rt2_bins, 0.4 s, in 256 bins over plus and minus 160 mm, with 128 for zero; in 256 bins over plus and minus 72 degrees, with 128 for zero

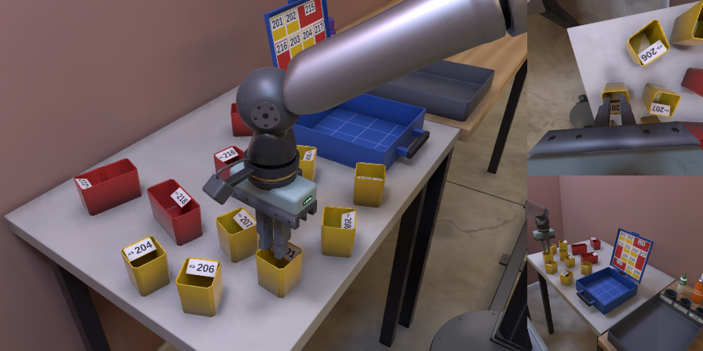R 503 -378 86, 0 0 -100, -9 -100 0, 17. Camera 891 -95 540, -65 -50 -57, -59 81 -3

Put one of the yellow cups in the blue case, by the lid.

0 128 128 114 128 128 128 217
